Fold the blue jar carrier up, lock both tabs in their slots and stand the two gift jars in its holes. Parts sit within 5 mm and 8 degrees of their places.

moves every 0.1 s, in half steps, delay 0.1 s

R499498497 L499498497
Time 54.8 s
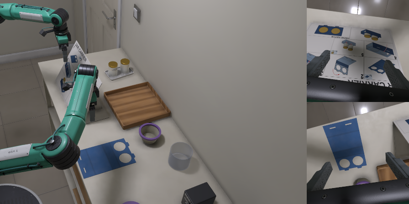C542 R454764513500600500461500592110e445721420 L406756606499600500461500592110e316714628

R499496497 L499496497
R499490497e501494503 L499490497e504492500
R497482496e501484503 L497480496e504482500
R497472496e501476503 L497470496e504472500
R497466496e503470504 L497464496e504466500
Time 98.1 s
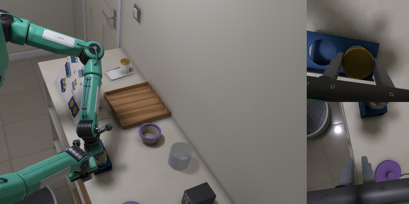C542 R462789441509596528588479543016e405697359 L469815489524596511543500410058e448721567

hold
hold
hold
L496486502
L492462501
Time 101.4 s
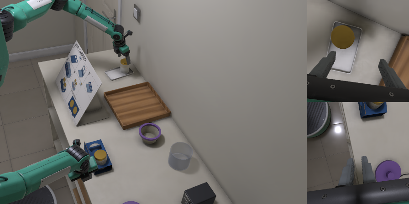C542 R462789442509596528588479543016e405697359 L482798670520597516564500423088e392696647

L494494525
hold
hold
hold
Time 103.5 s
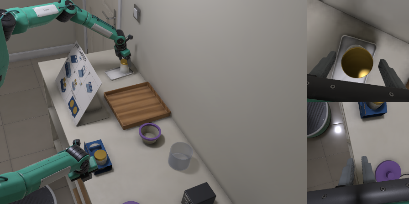C542 R462789442509596528588479543016e405697359 L484814681520597517565499424088e402708640

L498496498500500500460
L498496498502500500460
L498496498502500500460
L498496498500500500490
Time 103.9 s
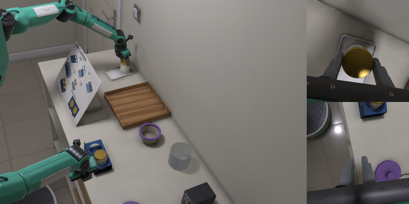C542 R462789442509596528588479543016e405697359 L484814681520596517565500424058e402707640

L498496498500500500490
L498496498500500500490
hold
hold
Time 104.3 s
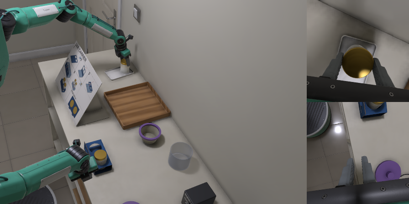C542 R462789442509596528588479543016e405697359 L484814681520597517565500424058e402708640

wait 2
L496474498e500482504
L496448498
L495416494
L492398483
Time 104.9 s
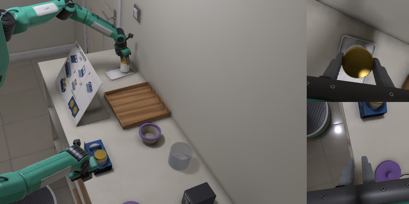C542 R462789442509596528588479543016e405697359 L484810682520597517565500424058e401704641

L490400457500504500500
L489414425500510500500
L492438390500520500500
L496454368500526500500
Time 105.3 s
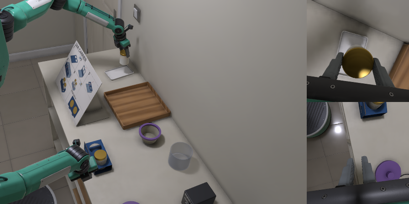C542 R462789442509596528588479543016e405697359 L482792673520597517563500422058e390694648

L501456355500528500500
L505450355500530500500
L509442359498530500500
L512438362498530500500e522490494
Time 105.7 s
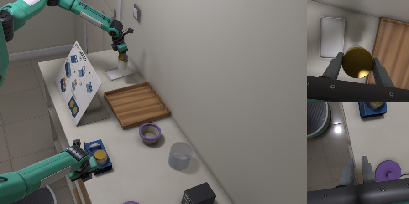C542 R462789442509596528588479543016e405697359 L483781642524596512544501410058e384692650

L514436362500530500500e533490491
L514436360500530500500e543492486
L509444359500530500500e547494484
L505448357498530500500e552492479
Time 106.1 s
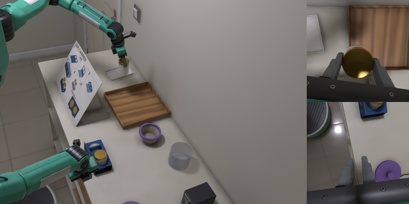C542 R462789442509596528588479543016e405697359 L486768614525596507524501403058e391690647

L497460356500528500500e560492475
L489472354500528500500e564494470
L481488351500528500500e567498466
L473502352500528500500e571502460
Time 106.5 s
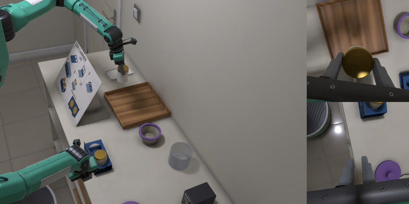C542 R462789442509596528588479543016e405697359 L486762588526596502506501400058e399688644

L463520359500526500500e570510456
L458532363498524500500e572510451
L450546370498522500500
L445554374500520500500
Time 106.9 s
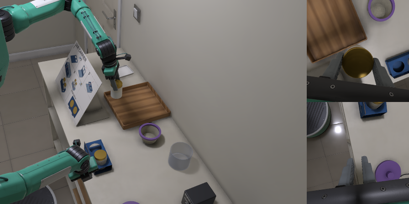C542 R462789442509596528588479543016e405697359 L478767555526597496485500401058e417691632

L439562381500518500500
L438568387500518500500
L438574393500516500500
L439576399500514500500
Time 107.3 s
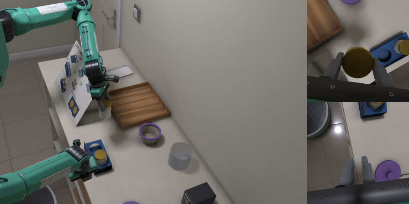C542 R462789442509596528588479543016e405697359 L466781531525597493472501404058e431700618

L452570410498510500500
L467558427
L482538451500502500500e526528450
L492518477e515508471
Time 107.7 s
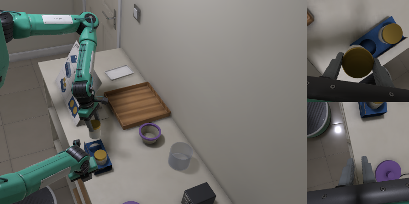C542 R462789441509596528588479543016e405697359 L457795513524597491467500406058e438709604

L497502492
L498498500
hold
hold
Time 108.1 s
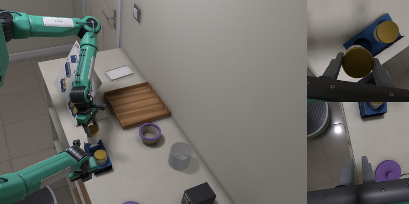C542 R462789441509596528588479543016e405697359 L457797512524597492467500406058e439709603

hold
hold
hold
L496498502
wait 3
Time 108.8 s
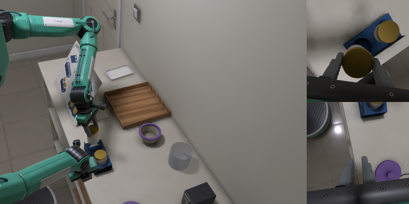C542 R462789441509596528588479543016e405697359 L457797512524597492467500406058e439710603

L505504490
L512512479
L514524475
L512532477
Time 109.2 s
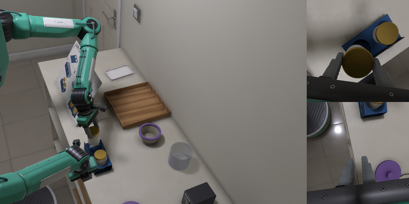C542 R462789442509596528588479543016e405697359 L458799510524597492467500406058e440711601

L505540486
L499542494
L496546500
L496546502
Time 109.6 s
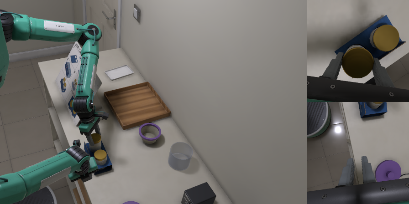C542 R462789441509596528588479543016e405697359 L460807506524597492467500406058e441716596

L498534502
L498520500
hold
hold
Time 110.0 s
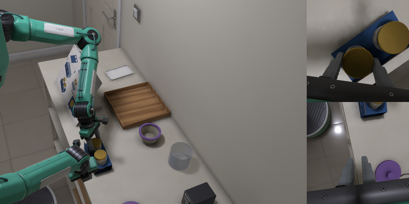C542 R462789441509596528588479543016e405697359 L460815506524597492467500406058e440720595

hold
L496504500500500500520
hold
hold
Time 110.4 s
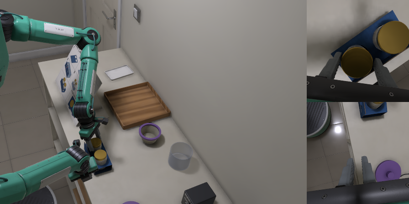C542 R462789441509596528588479543016e405697359 L460815506525597492467500406076e440720594

L498498500
L496494500
L492478503
L486454505
L481426508
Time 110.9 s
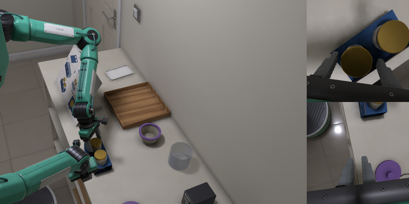C542 R462789441509596528588479543016e405697359 L459814506525597492467500406078e440720595

L477406508
L473396508
L475402508
L482432506
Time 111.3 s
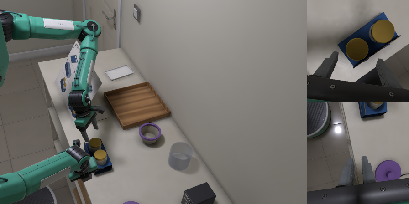C542 R462789441509596528588479543016e405697359 L455796508525596491467500406078e440711600

L490464503
L496486500
hold
hold
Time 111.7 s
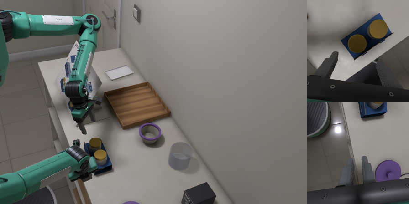C542 R462789441509596528588479543016e405697359 L453787509525597492467500406078e440706603

hold
hold
hold
hold
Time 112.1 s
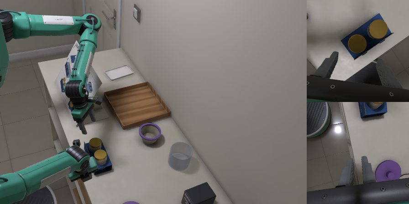C542 R462789441509596528588479543016e405697359 L453786509525597492467500406078e440706602

hold
hold
hold
hold
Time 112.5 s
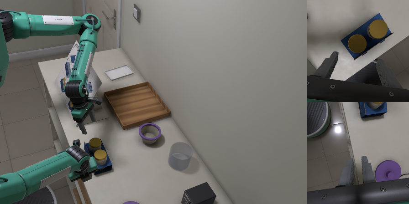C542 R462789441509596528588479543016e405697359 L453787509525597492467500406078e440706602

done
